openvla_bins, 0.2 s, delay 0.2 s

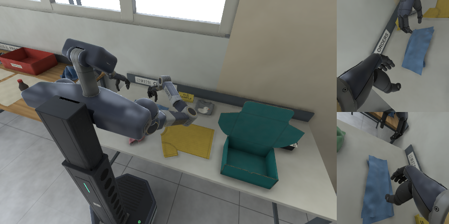R -119 -105 1323, -4 75 67, -66 -52 54, 49, tips 15 15 124, 21 79 125, 4 79 125, -12 80 121, -28 82 109. L -354 -184 1351, -3 75 66, -88 29 -37, 55, tips 15 -12 125, 21 -82 126, 4 -82 126, -13 -83 121, -27 -84 109. Base. Camera 923, 4 -75 -66

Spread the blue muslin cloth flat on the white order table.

120 131 137 130 113 114 131 128 128 128 128 128 128 128 128 128 128 128 128 128 128 128 121 127 126 128 130 130 145 128 128 128 128 128 128 128 128 128 128 128 128 128 128 128 128 128 128
